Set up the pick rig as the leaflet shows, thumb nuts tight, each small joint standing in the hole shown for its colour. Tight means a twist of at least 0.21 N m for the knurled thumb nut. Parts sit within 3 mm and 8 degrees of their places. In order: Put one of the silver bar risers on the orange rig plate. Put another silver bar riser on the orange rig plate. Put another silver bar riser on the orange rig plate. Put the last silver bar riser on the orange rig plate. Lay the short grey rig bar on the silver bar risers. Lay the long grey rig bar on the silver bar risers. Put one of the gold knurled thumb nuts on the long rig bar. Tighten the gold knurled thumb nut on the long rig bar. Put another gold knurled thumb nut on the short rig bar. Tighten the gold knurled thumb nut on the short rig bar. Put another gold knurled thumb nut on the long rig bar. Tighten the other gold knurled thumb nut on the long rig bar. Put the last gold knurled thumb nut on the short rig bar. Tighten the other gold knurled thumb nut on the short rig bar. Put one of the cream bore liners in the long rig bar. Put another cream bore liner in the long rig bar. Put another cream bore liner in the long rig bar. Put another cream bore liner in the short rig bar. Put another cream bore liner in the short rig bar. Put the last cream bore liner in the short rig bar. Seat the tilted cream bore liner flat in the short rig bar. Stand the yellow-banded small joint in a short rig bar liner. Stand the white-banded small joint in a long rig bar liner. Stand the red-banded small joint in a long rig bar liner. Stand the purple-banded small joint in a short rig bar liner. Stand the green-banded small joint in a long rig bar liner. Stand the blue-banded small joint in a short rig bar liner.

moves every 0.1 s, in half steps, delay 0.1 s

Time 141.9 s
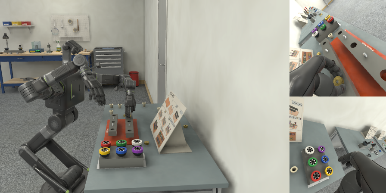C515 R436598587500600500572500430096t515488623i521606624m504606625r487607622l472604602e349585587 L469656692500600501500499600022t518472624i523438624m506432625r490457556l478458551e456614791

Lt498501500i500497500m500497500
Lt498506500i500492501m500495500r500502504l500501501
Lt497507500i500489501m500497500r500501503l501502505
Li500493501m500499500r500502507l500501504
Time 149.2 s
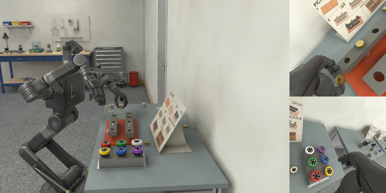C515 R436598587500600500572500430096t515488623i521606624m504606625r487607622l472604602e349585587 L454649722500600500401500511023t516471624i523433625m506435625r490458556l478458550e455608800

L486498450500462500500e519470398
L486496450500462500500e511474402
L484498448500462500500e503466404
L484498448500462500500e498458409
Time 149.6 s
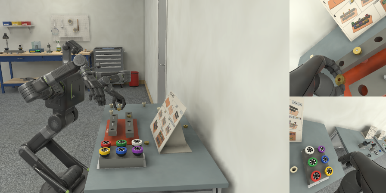C515 R436599587500600500572500430096t515488623i521606624m504606625r487607622l472604602e349585587 L451649711500600501401500484023t516471624i523433625m506435625r490458556l478458550e459602779

L486496450500462500500e491456412
L486498450500462500500e485464415
L486496448498462500500e479466416
L484498450498464500500e479476425
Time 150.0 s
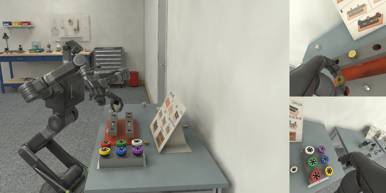C515 R436598587500600500572500430096t515488623i521606624m504606625r487607622l472604602e349585587 L448649700500600501409500457023t516471624i523433625m506435625r490458556l478458550e457594760

L484498452500464500500e475480427
L488498458500468500500e475484436
L491496465498474500500e480490453
L494498479498484500500e485494466
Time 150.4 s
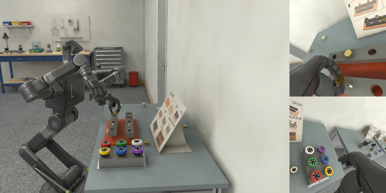C515 R436598587500600500572500430096t515488623i521606624m504606625r487607622l472604602e349585587 L445649688499600501425500434023t516471624i523433625m506435625r490458556l478458550e451589743

L496498489500490500500
hold
L498498500
hold
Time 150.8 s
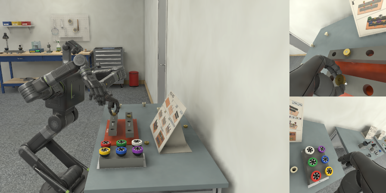C515 R436598587500600500572500430096t515488623i521606624m504606625r487607622l472604602e350585587 L444649686499600500429500429023t516471624i523433625m506435625r490458556l478458550e450589741

hold
Lt500485496r500499500
hold
L497498505
hold
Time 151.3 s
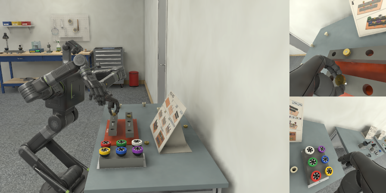C515 R436598587500600500572500430096t515488623i521606624m504606625r487607622l472604602e349585587 L444650686499600500429500430023t515471624i523433625m506435625r490457556l478458550e450589741

hold
hold
L498500502500498498500
L496504503
L496508503
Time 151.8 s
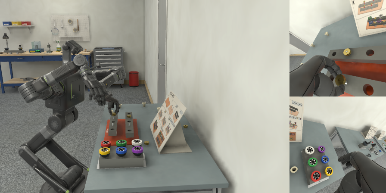C515 R436598587500600500572500430096t515488623i521606624m504606625r487607622l472604602e349585587 L444650686500600500430500429023t515471624i523433625m506435625r490457556l478458550e450589740

L496508503
L498508502
L498508502
L498508502
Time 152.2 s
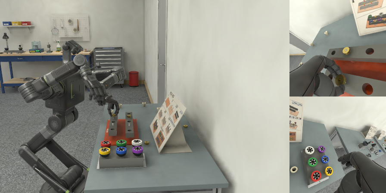C515 R436598587500600500572500430096t515488623i521606624m504606625r487607622l472604602e349585587 L444652686500600500430500429023t515471624i523433625m506435625r490457556l478458550e450590740

L498508502
L498510502
L498510502
L498506502
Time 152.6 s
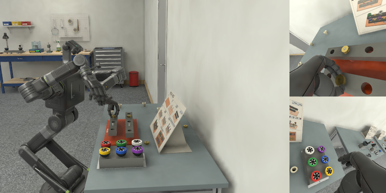C515 R436598587500600500572500430096t515488623i521606624m504606625r487607622l472604602e349585587 L444654686500600500430500429023t515471624i523433625m506435625r490457556l478458550e450592740

hold
L498498502
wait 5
L498498502498512500500
L498500502498528500500
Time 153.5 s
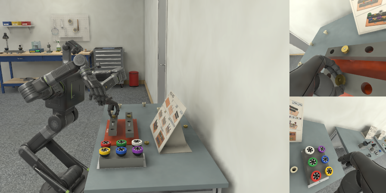C515 R436598587500600500572500430096t515488623i521606624m504606625r487607622l472604602e350585587 L444655686500600500429500429023t515471624i523433625m506435625r490457556l478458550e451592740

L498500502500560500500
L498498500500590498500e506450540
L498498500500608500500e510442561
L498498502500612500500
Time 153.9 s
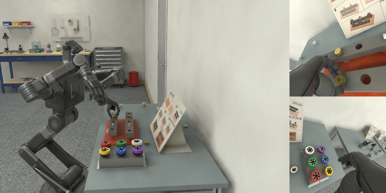C515 R436598587500600500572500430096t515488623i521606624m504606625r487607622l472604602e350585587 L444655686501600500404500471022t515471624i523433625m506434625r490457556l478458550e452584749

L498498500498610500500
L498500500498608500500
L498500500500610500500
L498498500500608500500e507510598
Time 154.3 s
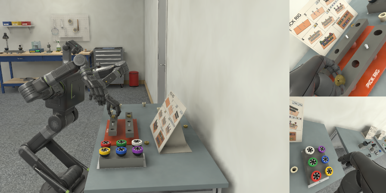C515 R436598587500600500572500430096t515488623i521606624m504606625r487607622l472604602e350585587 L444655686500600500412500547022t514471624i523434625m506435625r490457556l478458550e456584769

L496498501498602500500
L496500501498594502500e496498564
L496500501498586502500
L496498501498576500500t503484496m500507498
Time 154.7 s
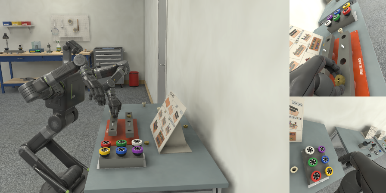C515 R436598587500600500572500430096t515488623i521606624m504606625r487607622l472604602e349586587 L444655686500600501457499590022t514472624i523434625m506435625r490457556l478458550e456584781

L496498501498570500500
L496498501498566500500
L496498499498570500500e513576504
L496498499500572500500e515610495
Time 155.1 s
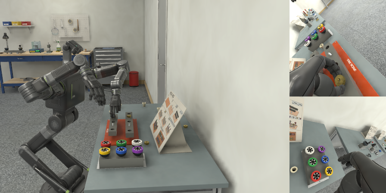C515 R436598587500600500572500430096t515488623i521606624m504606625r487607622l472604602e349586587 L444655686500600500506500600022t515472624i523434625m506435625r490457556l478458550e456586785

L496498501500578502500e511616475
L496500501502592502500
L494500501500598502500t500483495
L494498501500586502500
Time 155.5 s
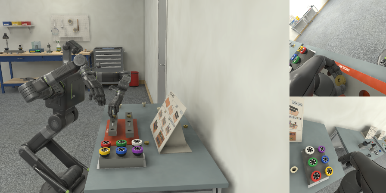C515 R436599587500600500572500430096t515488623i521606624m504606625r487607622l472604602e349585587 L444655686500600500558500581022t516472625i523434625m506436625r490457556l478458550e458606781

L494498501500558502500t499489497i500504499m500503499
L494500501500520500500t500497500i500501500m500501500
L495500503502480500500t500501500i500499500m500499500
L495500503502434500500t500501500i500498500m500498500
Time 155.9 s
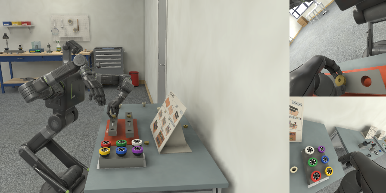C515 R436598587500600500572500430096t515488623i521606624m504606625r487607622l472604602e349585587 L444655686500600499585500553024t516474625i524434625m506436625r490457556l478458550e458610773

L497500505502404500500t501501500i500497500m500497500e498474572
L497498505500402500500t501500499i500497500m500497500e496448564
L496496503498412500500t501502499i500497500m500496500
L498496502498418500500t500502500i500499500r500500501l500500501
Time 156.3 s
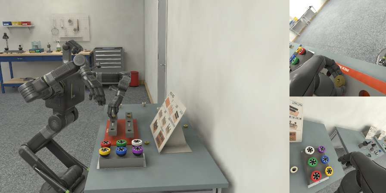C515 R436598587500600500572500430096t515488623i521606624m504606625r487607622l472604602e349585587 L444655686500600501539499592029t517476625i524431625m506433625r490457556l478458550e458601785

L498498502498422500500r500502502l500501502e494442513
L498498502500426500500t499500500m500499500r500501504l500501503
L496498503500426500500i500499500m500499500r500501504l501502505
L498498502500420500500r500501503l501501503
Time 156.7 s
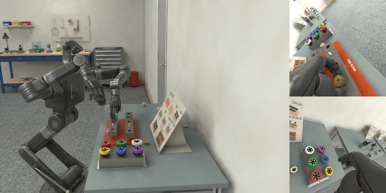C515 R436599587500600500572500430096t515488623i521606624m504606625r487607622l472604602e349585587 L444655686500600501485499599032t516478625i524430625m506430625r490458559l478459553e457593786

L500496500498412500500t499500500r500503504l501502504e506498456
L500496500498402500500r500502504
L500498500500394500500l501501503e499494404
L498498500502386500500
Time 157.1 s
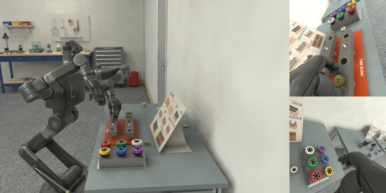C515 R436598587500600500572500430096t515488623i521606624m504606625r487607622l472604602e349585587 L444655686499600499429500570033t515477624i524429625m506429625r490461564l479461558e458592774

L498498500502384500500r500499501e489500384
L496500503502382500500r500499501l500500501e481496385
L499498504502382500500r500499501e466458389
L499498504502382500500
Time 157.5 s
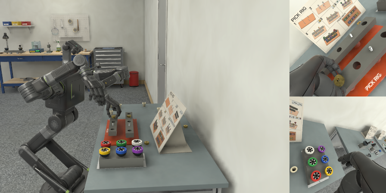C515 R436599587500600500572500430096t515488623i521606624m504606625r487607622l472604602e349585587 L444655686499600499400499495033t515477624i524429625m506429625r490460565l479461559e454589751

L498496502502384500500t500499500i500499500
L496498503502398502500t500495500i500503500m500505500
L498498502502422502500e483518456
L499498504502460500500t500495500m500505500
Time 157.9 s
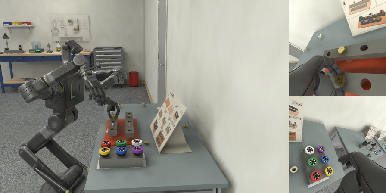C515 R436598587500600500572500430096t515488623i521606624m504606625r487607622l472604602e350585587 L444655686500600499431500428029t515475625i524430625m506431625r490460566l479461559e450593739

L496498503500498500500t500495500i500503501m500499500
L496498503500542500500t499500500i500503501
L498498502500582500500t500499499i500499500m500502499
L498498502500608500500t500493498i499503499m500506499r500500499l500500499e521490555
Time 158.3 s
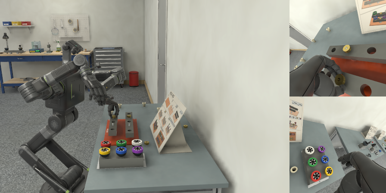C515 R436598587500600500572500430096t515488623i521606624m504606625r487607622l472604602e349585587 L444655686501600500431500428026t516472625i524432626m506431626r490460566l479461559e450592740

L498498502500616500500t501485496i499506498m500509498r500500497l501500497
L498498502500616500500t501483495i499508498m500509497
L498498502500616500500r500500497l501499497
L498498502500616500500t501483495i499507498m500509497r500500497l501499497e518490609
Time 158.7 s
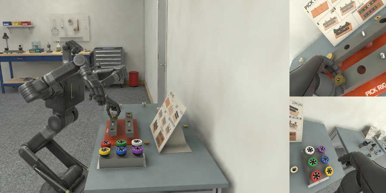C515 R436598587500600500572500430096t515488623i521606624m504606625r487607622l472604602e350585587 L444655686500600500400500509022t516471624i524433625m506434625r490460563l479461557e456589759

L498498500498616500500
L498498500498612500500r500500497l500500498e505504605
L498498500498604500500
L498498500500596502500t501483495r500499497l500500498
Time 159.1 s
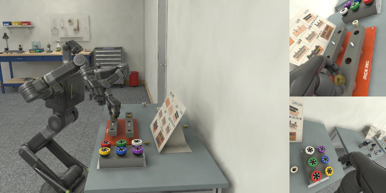C515 R436598587500600500572500430096t515488623i521606624m504606625r487607622l472604602e349585587 L444655686500600500431500572022t515471624i523434625m506434625r490460560l479460554e457588776

L496498501500584502500e495494538
L496498501498576500500
L498498500498572500500r500499498l500499499
L498496500498572500500
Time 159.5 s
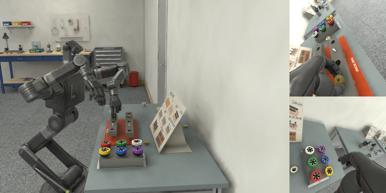C515 R436599587500600500572500430096t515488623i521606624m504606625r487607622l472604602e349586587 L444655686500600501492499600022t515471624i523434625m506434625r490459557l479460552e457588786

L496496499498570500500e510572498
L496498499498572500500r499498499l500499499e510600488
L496498501500582500500e507602466
L496498501500598500500
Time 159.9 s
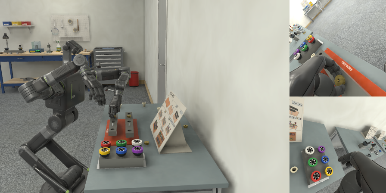C515 R436598587500600500572500430096t515488623i521606624m504606625r487607622l472604602e349585587 L444655686500600500534500594022t515472624i523435625m506435625r490458556l478459551e458600785

L496498501500596502500
L496496499500580502500
L494496501500552500500t499482495i500505499
L494496501500526500500
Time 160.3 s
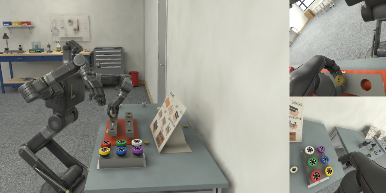C515 R436598587500600500572500430096t515488623i521606624m504606625r487607622l472604602e349585587 L444655686500600500585500552022t517472625i523435625m506436625r490457556l478458551e458611771

hold
hold
hold
L498498502500500500500
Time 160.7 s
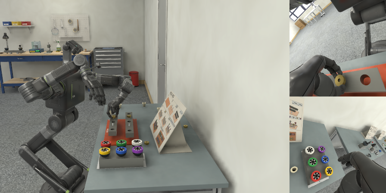C515 R436598587500600500572500430096t515488623i521606624m504606625r487607622l472604602e349585587 L444655686500600500589501547022t516472625i524435625m506435625r490457556l478458551e458611770

hold
hold
hold
L496498501502490500500t499489497i499503499m500505498
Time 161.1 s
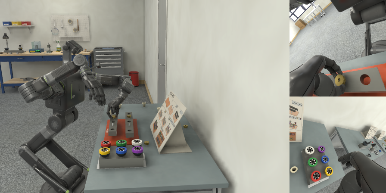C515 R436598587500600500572500430096t515488623i521606624m504606625r487607622l472604602e349585587 L444655686499600499588501547022t516472625i524435625m506435625r490457556l478458551e458611771

L494498501502472500500t500498500i500501500m500501500
L494498501502438500500t500501500i500499500m500499500
L495498503502406500500t501501500i500498500m500498500e500476569
L496498503500400500500t501500500i500497500m500497500e498452570
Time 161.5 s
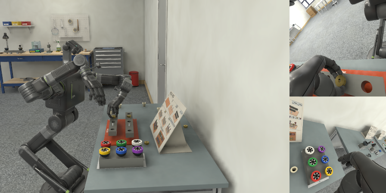C515 R436599587500600501572500430096t515488623i521606624m504606625r487607622l472604602e349585587 L444655686500600501563499578027t514476625i524434625m506434625r490457556l478458551e458609780

L497496505498410500500t502500499i500497500m500497500
L496496503498418500500t501503499i500497500m500496500
L496498503500420500500
L498500502500422500500r500501502l500501501e499498504
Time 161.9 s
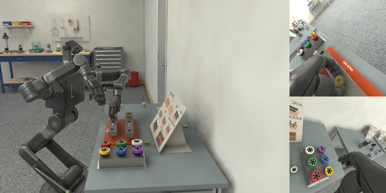C515 R436598587500600500572500430096t515488623i521606624m504606625r487607622l472604602e349585587 L444655686500600500514500599031t516477624i524431625m506431625r490457556l478458551e458601787

L498500502500420500500t499500500r500502504l500501504e502532491
L498498502500412500500r501503505l500501503
L500496500500404500500r500501506l501501505
L500496500500396498500
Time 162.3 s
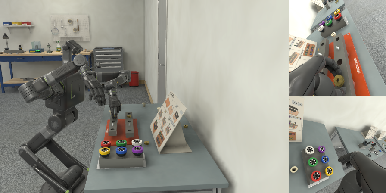C515 R436599587500600500572500430096t515488623i521606624m504606625r487607622l472604602e349585587 L444655686499600500456499590033t515478624i524430625m506429625r490460560l478460554e458604785

L498498500500390498500r500500504l500500503
L498498502502386500500l500500502e496502387
L498498502502382500500r500500502e488468380
L498498502502382500500i499499500e476430380
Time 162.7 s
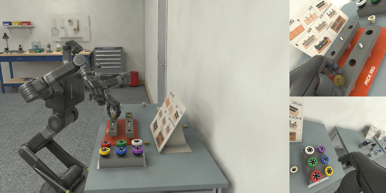C515 R436599587500600500572500430096t515488623i521606624m504606625r487607622l472604602e349585587 L444655686499600499402499522033t515478624i524430625m506429625r490460565l478460558e458603762

L499498504504384499500r500500501l501500501e463410385
L501496504504382499500e462442402
L501496504502382500500t500499500i500501500m500502500l501501501
L499498504502402500500t500496500i500504500m500505500e478516443
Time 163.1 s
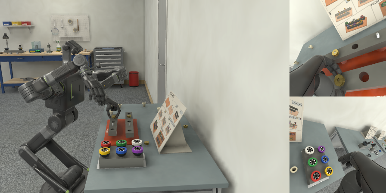C515 R435598587500600500572500430096t515488623i521606624m504606625r487607622l472604602e350585587 L444655686500600499412500452033t515478624i523429625m506429625r490460566l479460559e453591746

L497498505502428502500m500505500e485504464
Lt500496500i500504500m500505500
L496498503500504500500t500496500i500504500m500500499
L498498502500552500500i500499500
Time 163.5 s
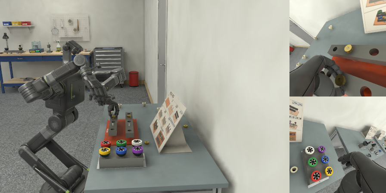C515 R436598587500600500572500430096t515488623i521606624m504606625r487607622l472604602e350585587 L444655686500600500438500422026t516473624i524433625m506433626r490460566l479461559e450592739

L498498502500590500500t500497499i500502499m500504498e516494540
L498498502500610500500t500491497i499505498m500508498r500500497l500499498
L498498502500616500500t501486496i499509498m499510498l500500497
L498498500500616500500t500486496i499509498m500509497r500500497
